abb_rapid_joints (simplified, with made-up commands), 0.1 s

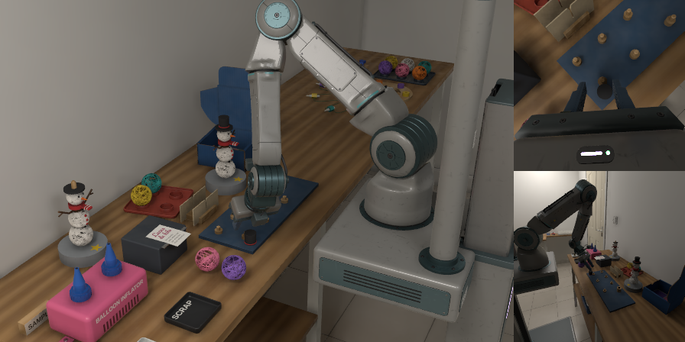R joints 10 49 37 144 65 -62 170, 419 42 70, 44 -37 -82, -65 -76 -1, 44. Torso joints 588. Base. Camera -260 1284 952, 41 -79 -46, -89 -46 -1
MoveAbsJ [9.7,49.0,37.3,143.6,65.2,-62.1,170.3], v10, fine, tool0;
g_MoveTo 44.4;
Set_torso [588.5];
Set_base [0.0,0.0,0.0];

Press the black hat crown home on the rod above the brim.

MoveAbsJ [9.5,49.6,36.9,144.1,65.6,-62.8,171.3], v80, fine, tool0;
Set_base [0.1,0.0,0.0];
